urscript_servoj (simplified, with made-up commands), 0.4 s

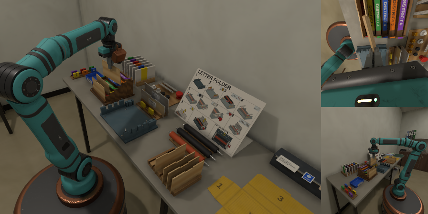R joints -26 -18 108 -1 90 113, 430 176 239, 0 -1 -100, 100 6 0, 3. Camera -162 -809 802, 58 56 -59, 72 -69 6
servoj([-0.4505, -0.3114, 1.8853, -0.0103, 1.5728, 1.9643])
rq_move(248)

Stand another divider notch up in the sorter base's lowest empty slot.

servoj([-0.5961, -0.2252, 1.8954, -0.0013, 1.4748, 2.2425])
rq_move(255)
